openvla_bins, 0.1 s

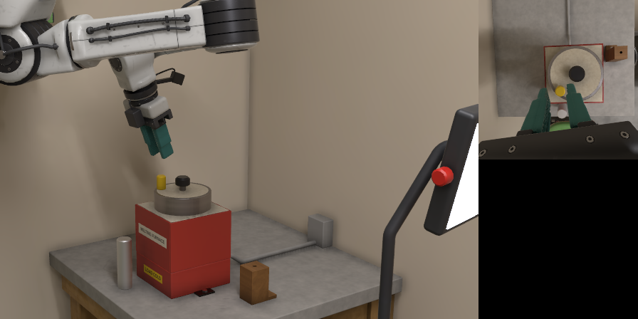R -168 -22 1705, 24 85 47, 69 18 -70, 27. Base. Camera 713, 1 -97 -26

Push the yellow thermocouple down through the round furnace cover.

128 117 125 128 128 128 74 128 128 128
